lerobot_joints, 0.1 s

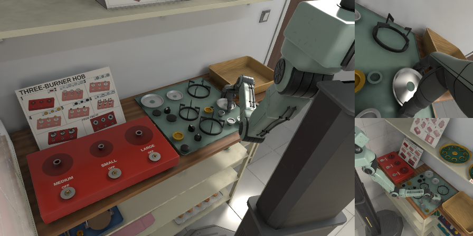R joints 19 20 78 7 -62 -12, 698 -169 22, 1 0 -100, 99 -14 1, 115, tips 20 -13 148, 31 124 149, 8 125 150, -13 48 80. Torso joints 739. Base. Camera -385 467 909, 72 -23 -65, -22 -97 9
{"j1.pos": 19.1, "j2.pos": 20.4, "j3.pos": 78.4, "j4.pos": 7.3, "j5.pos": -62.1, "j6.pos": -12.1, "grip.pos": 100, "thumb_x.pos": 19.8, "thumb_y.pos": -12.6, "thumb_z.pos": 147.6, "index_x.pos": 30.6, "index_y.pos": 124.4, "index_z.pos": 149.4, "middle_x.pos": 8.2, "middle_y.pos": 125.2, "middle_z.pos": 149.9, "ring_x.pos": -13.4, "ring_y.pos": 48.3, "ring_z.pos": 79.8, "t1.pos": 738.8, "forward.pos": 0.0, "left.pos": 0.0, "turn_left.pos": 0.0}

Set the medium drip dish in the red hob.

{"j1.pos": 19.1, "j2.pos": 20.4, "j3.pos": 78.3, "j4.pos": 7.3, "j5.pos": -62.0, "j6.pos": -12.1, "grip.pos": 95, "thumb_x.pos": 19.8, "thumb_y.pos": -5.1, "thumb_z.pos": 148.6, "index_x.pos": 30.6, "index_y.pos": 119.9, "index_z.pos": 150.5, "middle_x.pos": 8.2, "middle_y.pos": 121.7, "middle_z.pos": 149.9, "ring_x.pos": -13.4, "ring_y.pos": 47.9, "ring_z.pos": 79.3, "t1.pos": 738.7, "forward.pos": 0.0, "left.pos": 0.0, "turn_left.pos": 0.0}
